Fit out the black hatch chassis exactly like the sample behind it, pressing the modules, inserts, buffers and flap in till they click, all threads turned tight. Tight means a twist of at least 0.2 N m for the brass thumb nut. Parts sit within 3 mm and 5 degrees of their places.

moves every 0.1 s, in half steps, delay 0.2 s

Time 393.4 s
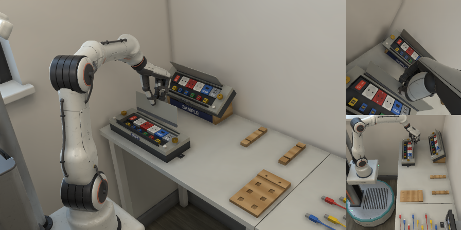C531 R463692598499599486572510569000t521557676i534576678m508575678r485561579l469560573e421604481

R500522494504490498500m500486493
R501516498
R504506501
R506502502
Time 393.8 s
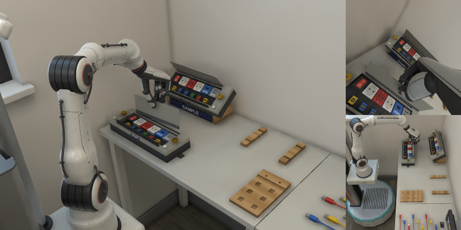C531 R463696598501599488567508574000t522557676i534576678m509575678r485561579l469560573e421603480

R507500504
R506500502501500498500
R498500499504500495500
R487502494508500491500
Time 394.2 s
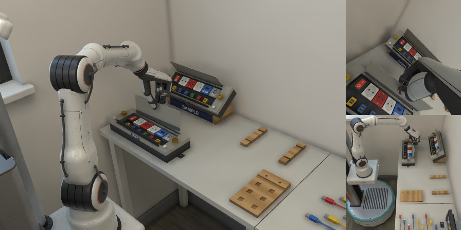C531 R464697599501599488567508574000t522557676i534576678m510575678r485561579l469560573e422604481

R480502493511500491500
R480504493511498494500
R491504492511498499500
R501508493509500505500
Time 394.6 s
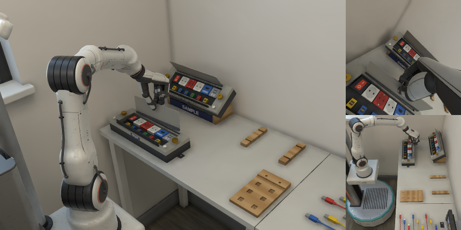C531 R461699599508600496567498574000t522557676i534576678m510575678r485561579l469560573e420603477

R505510491508500507500
R506510490506500508500
hold
hold
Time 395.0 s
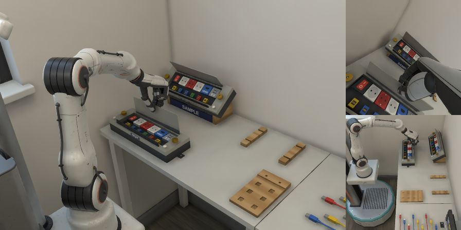C531 R462701598505600501567496574000t522557676i534576678m510574678r485561579l469560573e420602474

R501498498
hold
Rt502528489i497487495m497484490r500501500
R498504499t504543479i495480491m496477485
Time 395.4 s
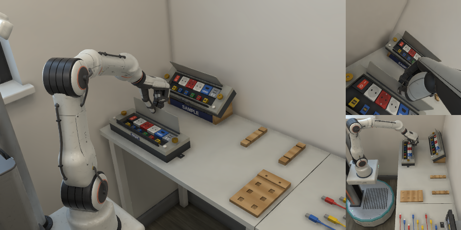C531 R462701597503600502567497574000t522557676i534576678m510574678r485561579l469560573e420602474

R500512497t505547475i494478489m497474483
R500522497t506548475i495477489
R500530497
R498530499t507549473m498477487
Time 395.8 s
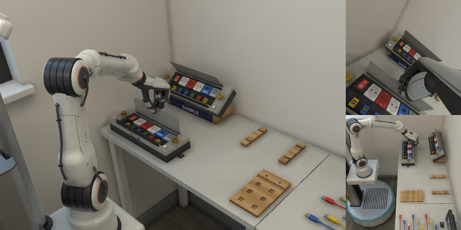C531 R462702598503600502567496574000t521558676i530576677m509574677r486561580l469560573e420602474

R497528497i488480491
R497514497
R497500497
R500498497i492477489
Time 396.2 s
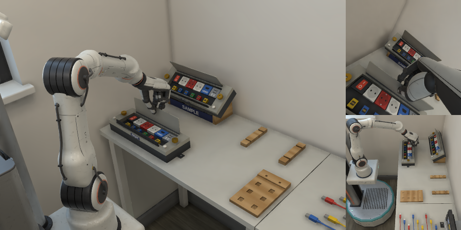C531 R462702597503600503567496574000t521558676i537576678m508574677r485561580l469560573e420602474

hold
hold
Ri503476489m499476486
hold
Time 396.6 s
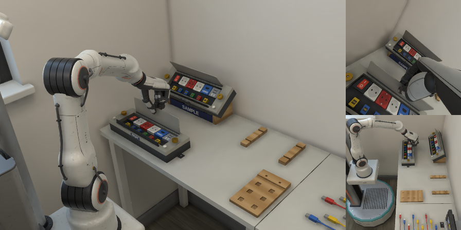C531 R462702597503600502567496574000t520558676i524576677m508574677r486561580l469560573e420602474

R500496497
R500494497t506549474i504476488
hold
Rt505548474i501476489m499476485
Rt504549474i496480491
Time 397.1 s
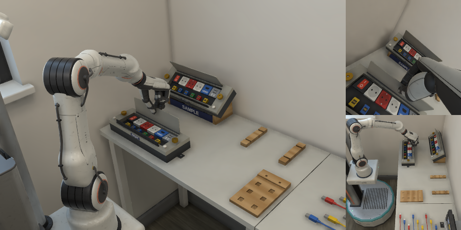C531 R462702597503600502567497574000t521558676i530575677m508574678r486561580l469560573e420602474

hold
R498494499
hold
R498496499t502538482i497485493m499481489
Rt500513495i499495498m500493497
R498498499t500499500i500501500m499500500
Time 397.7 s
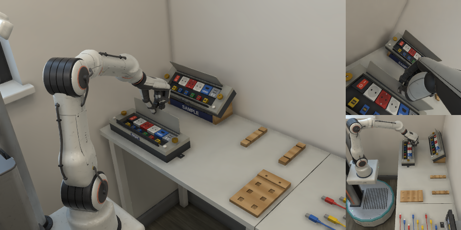C531 R462702597503600502567497574000t522558676i533576677m508574677r486561580l469560573e420602474

Ri500501500m499501500
Rt500499500i500502500m499502500
R498496499t500499500i500502500m499502500
R498490499t500495500i500505500m499506500r500499502l500499502
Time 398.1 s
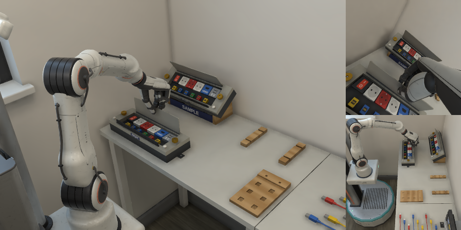C531 R462702597503600502567497574001t522555676i534578678m509576678r486561580l469560573e420602474

R500474497t500489500i500511500m500512499r500500505l500500504
R500460497t500485500i500516500m501516500r500499506l500499505
R500458497t500483500i500517500m501517500r500499504l502497508
R501460498t500483500i500517500m501516500r500496506l502497505
